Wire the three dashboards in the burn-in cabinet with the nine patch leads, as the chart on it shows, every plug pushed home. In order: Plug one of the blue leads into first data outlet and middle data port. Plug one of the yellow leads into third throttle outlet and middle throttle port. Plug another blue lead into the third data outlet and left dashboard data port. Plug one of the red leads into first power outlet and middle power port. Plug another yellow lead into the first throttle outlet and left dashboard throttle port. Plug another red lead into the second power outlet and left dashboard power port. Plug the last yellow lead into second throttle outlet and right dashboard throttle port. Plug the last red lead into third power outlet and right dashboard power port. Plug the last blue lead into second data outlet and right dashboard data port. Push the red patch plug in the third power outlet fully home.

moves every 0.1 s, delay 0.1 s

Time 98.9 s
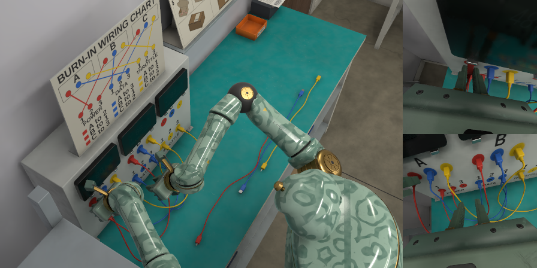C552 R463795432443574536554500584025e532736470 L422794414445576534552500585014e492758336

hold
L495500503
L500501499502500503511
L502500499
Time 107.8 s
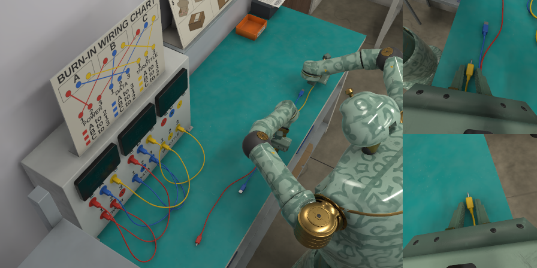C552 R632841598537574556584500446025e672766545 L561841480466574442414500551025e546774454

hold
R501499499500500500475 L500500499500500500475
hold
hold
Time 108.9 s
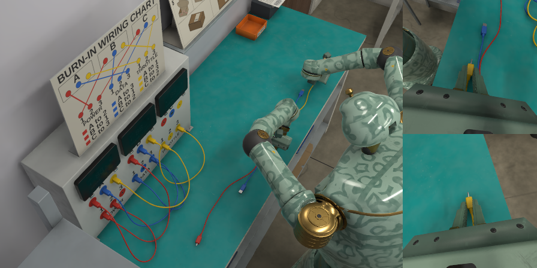C552 R632838597536574556585500447014e672764545 L561838481465574443415500552014e546772454

R491456492500487500500 L494458502500512500500
R490452491500484500500 L492455501500516500500
R489451491500482500500 L489453500500518500500
R487452490500482500500 L487454500499519500500
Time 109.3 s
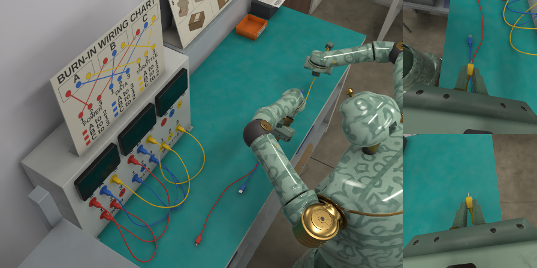C552 R628820594524574562593500464014e680756543 L559821482455575451426500568014e545758453

R481457486500482500500 L482458500499519500500
R475464481500482500500 L476462501500518500500
R469470477500481500500 L468468502500518500500e485473479
R465474474500481500500 L463472502500518501500
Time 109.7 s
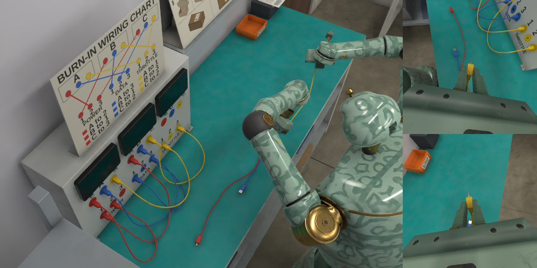C552 R619803587507574566599500490014e686750540 L550804482444575465447500585014e543741447

R464476473500482500500 L460475502500518501500
R466478475500483500500 L462477502500517500500
R474483480500486500500 L471482501500514500500
R482489487500490501500 L481488501500509501500
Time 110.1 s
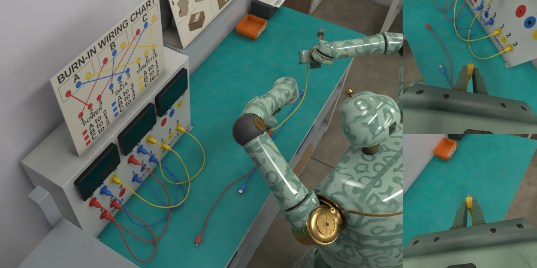C552 R605794577490574566599500515014e683745539 L534794483437575480470500595014e535733436

R492494494 L491494501500504501500
R498498498500499500500 L498497500500501500500
hold
hold
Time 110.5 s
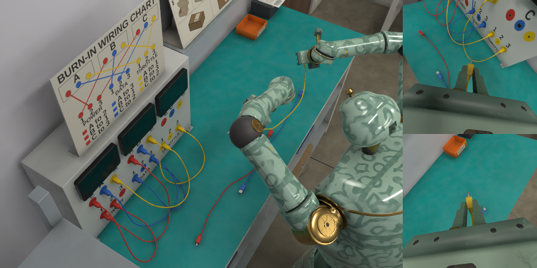C552 R602792575486574566598500521014e682744539 L531792484435574484476500597014e532731432

hold
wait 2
B500501500
B501509500
R500499499 B503524499
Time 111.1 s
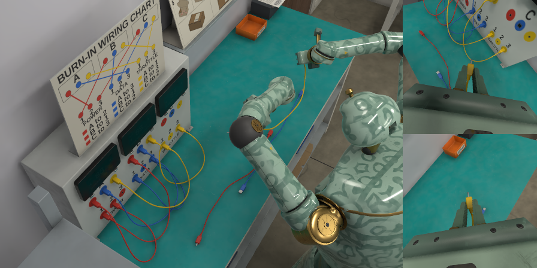C552 R602792575486574566598500521014e681744539 L531792483435574484476500597014e532731432

B505539499
B507550499
B507555499
B507551498
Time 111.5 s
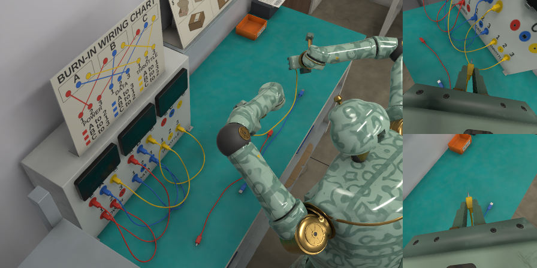C552 R591792566486574566598500521014e670744531 L520792475435574484476500597014e521731424

B506542499
B504527500
hold
hold
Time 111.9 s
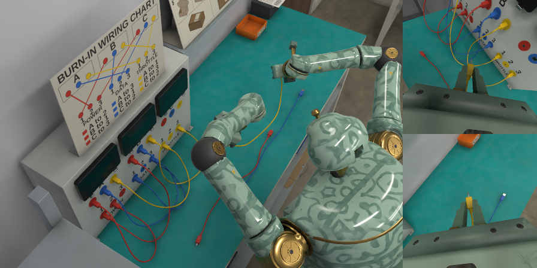C552 R576792556487574566598499520014e656744520 L505792465435575484476500597014e506731414

hold
hold
hold
hold
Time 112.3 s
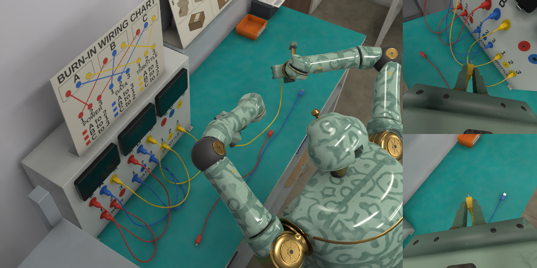C552 R577792556486574566598500521014e656744520 L505792465435574484476500597014e506731414

hold
hold
hold
hold
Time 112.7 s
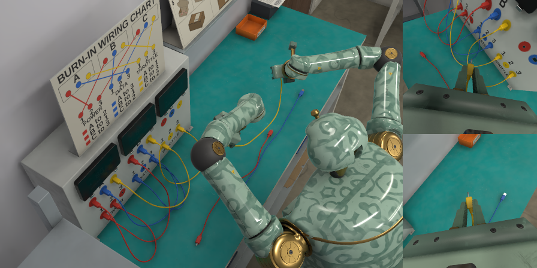C552 R576792556486574566598500521014e656744520 L505792465435574484476500597014e506731414

hold
R494499495500498500500 L498499505500503500500
R485498490500495500500 L494499511500507500500
R473497483500490500500 L489500520500512500500
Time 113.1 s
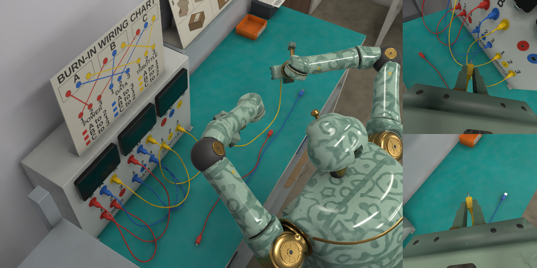C552 R575792555485574565597500522014e655743520 L505792466435574486479500598014e506731414

R464497478500487500500 L486500528500516500500
R458497473500485500500 L485501533501518500500
R456496472500484501500 L485503534501519500500
R456496472500483501500 L486510530501520500500
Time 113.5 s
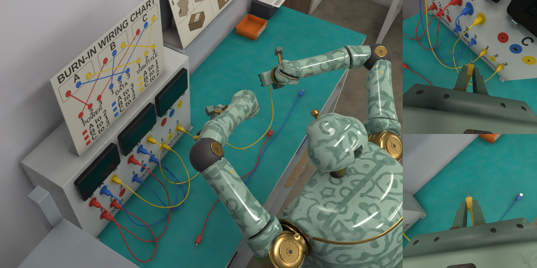C552 R560791545474574562592499540014e647742521 L499793478433575500501500600014e506733415

R456496472499483500500 L488517524501521500500
R456496472499483500500 L491527516501521500500
R456496472500484501500 L493534511500520500500e479525492
R456496472500484501500 L495537508500519500500e479527491
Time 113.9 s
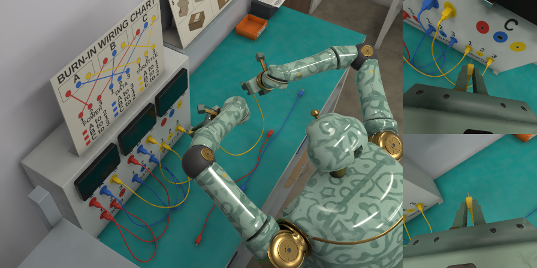C552 R541789534460575553580500560014e635741520 L494801487436574520529500596014e500739414

R456496472500483500500 L494536508500518500500e481527491
R456496472500483500500 L489532509501514500500
R456497474500484501500 L484528511501510500500
R460498480500487501500 L481523513
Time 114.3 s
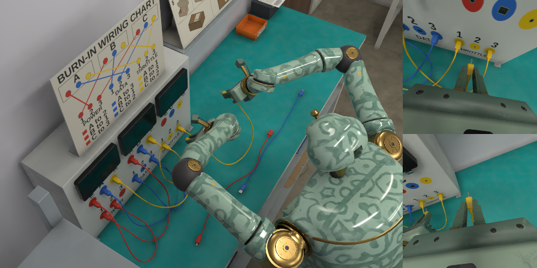C552 R523788523449575542564500577014e622741518 L490815491442574534550500587014e493750411

R466500488500490501500 L480518513500502500500
R476501497 L483512511
R486501502500498500500 L488508507
R494500502 L495503503
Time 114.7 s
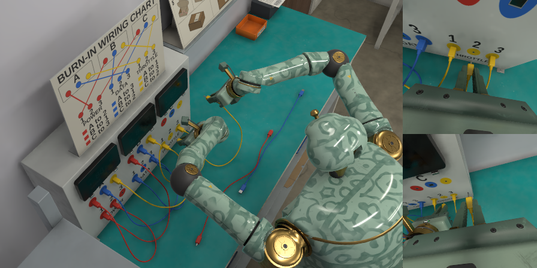C552 R510789519444574536554500584014e611743516 L482823496443574535553500585014e492758412

R499499501
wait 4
L501499500
hold
L501499500
hold
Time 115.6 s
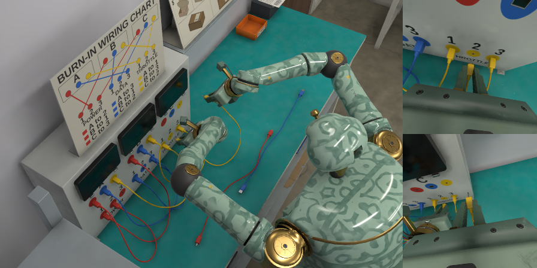C552 R509788519444574536554500584014e610744515 L482823497443574535553500585014e492759412

hold
L497499502
L495499504
L495500504
L496499503
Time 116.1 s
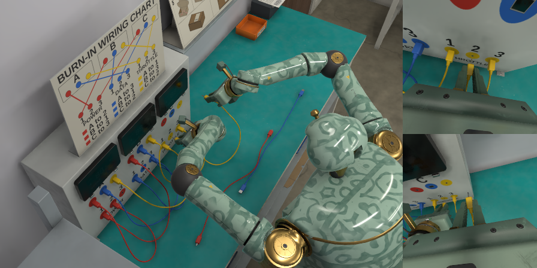C552 R509788519444574536554500584014e610744515 L480823498443574535552500585014e492759413

L497499502
L496499502
L495499503
L493499504
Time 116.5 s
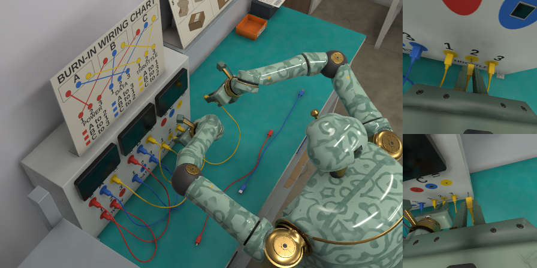C552 R509788519444574536554500584014e610744515 L479823499443574535553500585014e492760413

L492499505
L490500506
L489500507
L487500508
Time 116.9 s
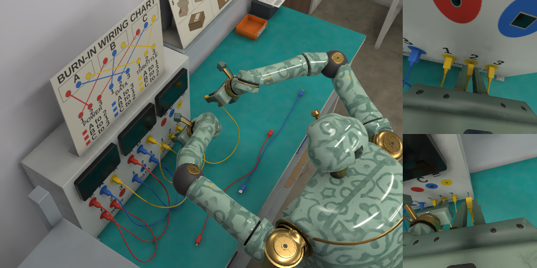C552 R509788519444574536554500584014e610744515 L477823500444575534552500585014e493761414

L488501507
hold
hold
L496500502
L500500500502500502511
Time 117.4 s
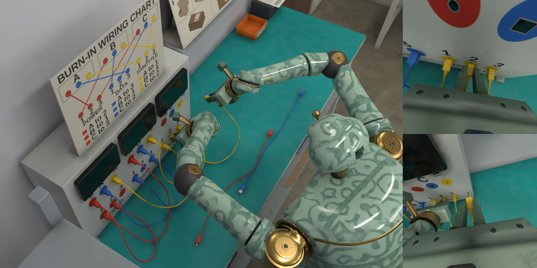C552 R509788519444574536554500584014e610744515 L476823501444576534552500585014e493761414

L501500499
hold
hold
L502499499
